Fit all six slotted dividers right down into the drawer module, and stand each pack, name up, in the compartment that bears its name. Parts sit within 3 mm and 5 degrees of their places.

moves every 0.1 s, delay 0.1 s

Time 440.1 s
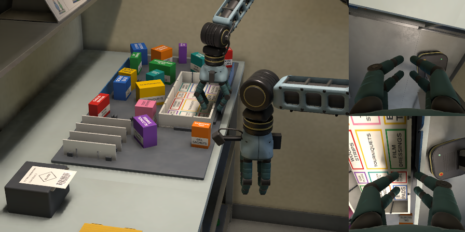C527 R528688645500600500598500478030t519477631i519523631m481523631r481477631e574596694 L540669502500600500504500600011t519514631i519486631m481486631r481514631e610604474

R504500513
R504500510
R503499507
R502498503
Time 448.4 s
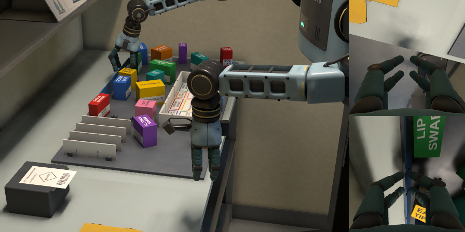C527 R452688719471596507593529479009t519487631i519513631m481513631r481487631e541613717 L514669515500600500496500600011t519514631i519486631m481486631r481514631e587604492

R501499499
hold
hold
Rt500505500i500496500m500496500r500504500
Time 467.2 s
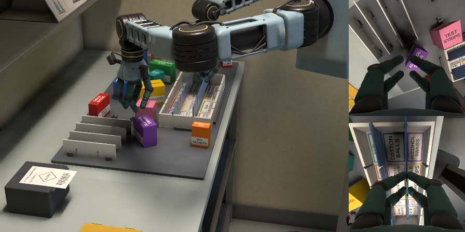C527 R524681679502600499597498478000t519494630i519507631m481507630r481494631e589612717 L471669602500600500564500577011t519514631i519486631m481486631r481514631e509604537

R502507501
R502507501
R501507501
R501508500
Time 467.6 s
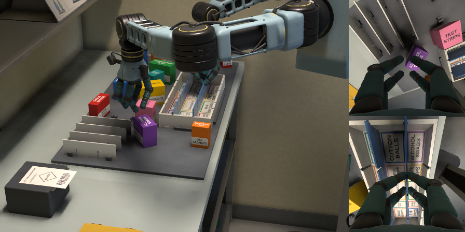C527 R524683680502600499597498478000t519494630i519507631m481507630r481494631e589613717 L471669602500600500564500577011t519514631i519486631m481486631r481514631e509604537

R501508500
R501507500
R501507500
hold
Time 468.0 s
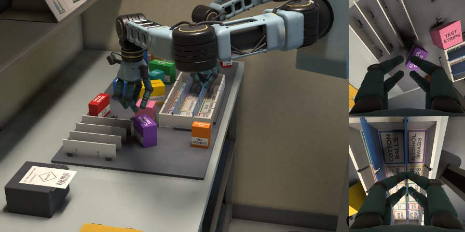C527 R524686680502600499597498478000t519494630i519507631m481507630r481494631e589614716 L471669602500600500564500577011t519514631i519486631m481486631r481514631e509604537

R502503500
hold
hold
Rt500507497i500488495m500488494r500512495 L495501495500497500500
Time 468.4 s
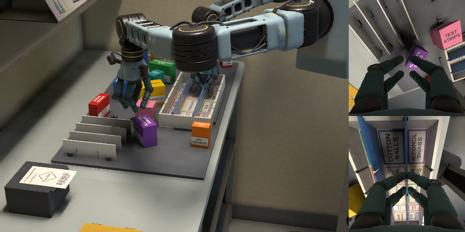C527 R524687680502600499597498478000t519494630i519507631m481507630r481494631e589615716 L471669602500600500564500577011t519514631i519486631m481486631r481514631e509604537

R501500501t500500501i500501500m500501500r500501500 L487502489500492500500
Rt500498500i500502500m500502500r500498500 L471505476500484500500
R501498501t500496500i500504500m500504500r500496500 L457508465500476500500
R502491501t500489500i500510500m500510500r500488500 L446510456500470500500
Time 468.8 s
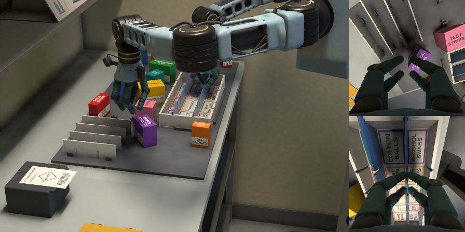C527 R524687680502600499597498478001t519492631i519509631m481510631r481493632e589615716 L467669599500600500559500581011t519514631i519486631m481486631r481514631e510604536

R502482502500502500500t500477500i500522500m500522500r500476499 L443511454500468501500
R505470509500509501500t500481500i500519500m500518500r500480499 L452509460499473501500
R508463518500519501500t500489500i500512500 L464506469499479501500
R513467533500535501500r500495500 L479503481
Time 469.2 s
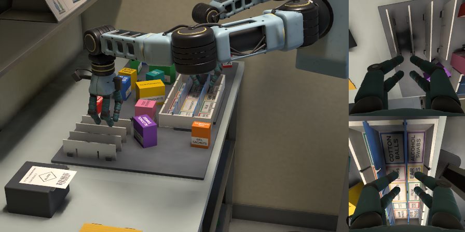C527 R524683680502600499597498476037t519472631i519526631m481526631r481474631e589613717 L451673586501600501532499595011t519514631i519486631m481486631r481514631e509606538

R518477546500548500500
R520487557500559500500
R523494563500565499500
R523498565500568499500
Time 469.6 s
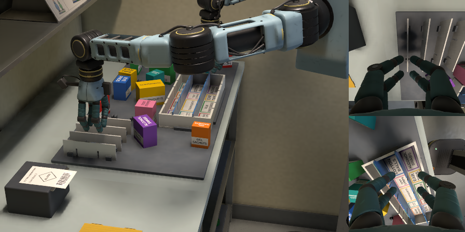C527 R528675692500600498578499438044t519470631i519530631m481531631r481469631e597609724 L446674582501600500522500598011t519514631i519486631m481486631r481514631e508606539

R524499565500569500500e535496517 L501499500
R524500565500570500500
R524500566501570500500
R524500566500570499500
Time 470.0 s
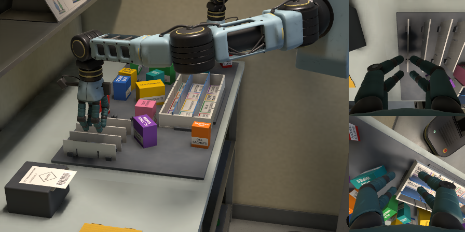C527 R534674712499600498518499402044t519470631i519530631m481531631r481469631e609609730 L445674582500600500522500598011t519514631i519486631m481486631r481514631e508606539

R524500566500570499500
R524499566500569499500
R524499565501569499500
R523500562501566499500
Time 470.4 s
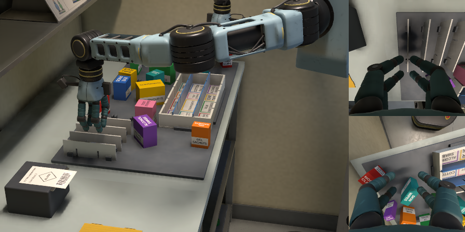C527 R541674732499600499448499415044t519470631i519530631m481531631r481469631e617608733 L445674582500600500522500598011t519514631i519486631m481486631r481514631e508606539

R521500557501561500500
R517500546500549500500
R513500534500536500500
R509500520500522500500
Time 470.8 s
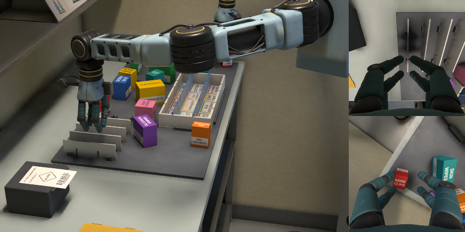C527 R546674750500600499407499464044t519470631i519530631m481531631r481469631e621609734 L446674582500600500522500598011t519514631i519486631m481486631r481514631e508606539

R505500510501511500500
hold
hold
hold
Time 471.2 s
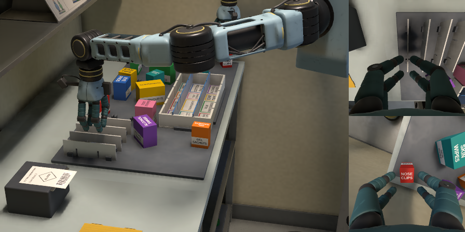C527 R548675755500600500402500482044t519470631i519530631m481531631r481469631e622609734 L446674582500600500522500598011t519514631i519486631m481486631r481514631e508606539

hold
L501517501500499501500
L501532502
L501537502
L501530502
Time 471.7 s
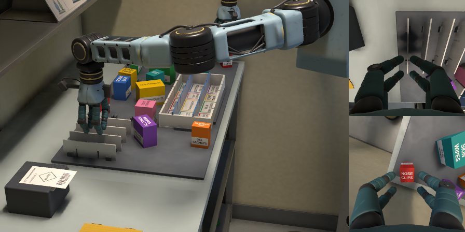C527 R548675755500600500402500482044t519470631i519530631m481531631r481469631e622609734 L446677582500600500521500598011t519514631i519486631m481486631r481514631e508607540

L501520501
L501515500
L501510500
L501507500
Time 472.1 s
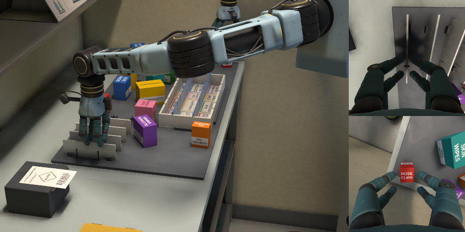C527 R548675755500600500402500482044t519470631i519530631m481531631r481469631e622609734 L445686582500600500521500598011t519514631i519486631m481486631r481514631e508610542

L501504500
hold
hold
hold
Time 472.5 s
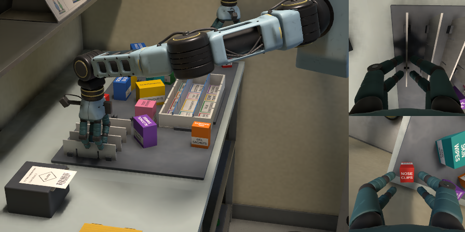C527 R548675755500600500402500482044t519470631i519530631m481531631r481469631e622609734 L445688583500600500521500598011t519514631i519486631m481486631r481514631e508611542

Lt500495500i500505500m500505500r500495500
hold
L501500499t500495500i500505500m500505500r500495500
Lt500495500i500505500m500505500r500495500
Lt500495500i500505500m500505500r500495500
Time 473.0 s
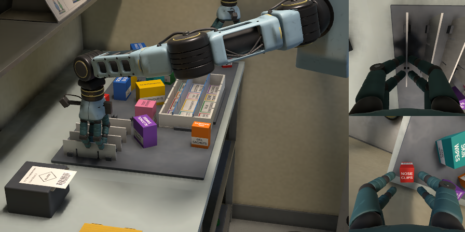C527 R548675755500600500402500482044t519470631i519530631m481531631r481469631e622609734 L445688583500600500521500598002t519509631i519490631m481490631r481510631e508611542

Lt500499500i500501500m500501500r500499500
Lt500494496i500510495m500510495r500491495
Lt500488493i500519490m500518490r500482490
L501498500t500484491i500523486m500523486r500477486
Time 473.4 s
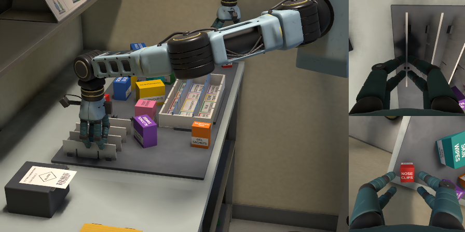C527 R548675755500600500402500482044t519470631i519530631m481531631r481469631e622609734 L445688582500600500521500598000t519507631i519492631m481492631r481508631e508611542

L501490500
L501480500t500486493m500522487r500479488
L503462501
L506446504
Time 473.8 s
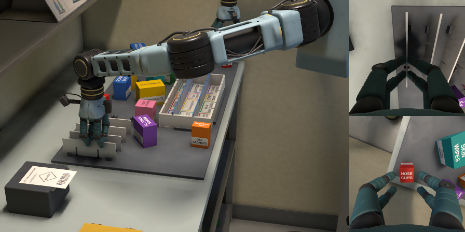C527 R548675755500600500402500482044t519470631i519530631m481531631r481469631e622609734 L445686582500600500521500598000t519506630i519493631m481493630r481507630e508610542

L515440511
L526444520e503479489
Re497497500 L540459531500500499500e502485493
L552475541500500498500
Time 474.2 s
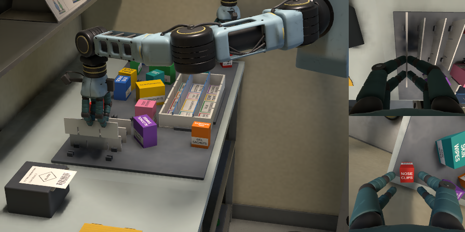C527 R548675755500600500402500482044t519470631i519530631m481531631r481469631e622609734 L449668586499600500521500598000t519506630i519493631m481493630r481507630e509604537

L561488548
L566495551499500497500
L567498553
L568499553500500497500
